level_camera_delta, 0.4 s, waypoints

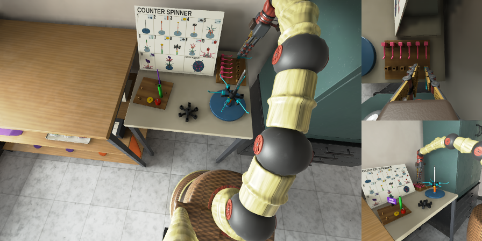R 332 638 704, -21 98 1, 10 1 99, 20. Base. Camera 734, 0 91 42, 100 0 0

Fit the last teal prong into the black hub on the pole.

R504509515501504500500 B500500500
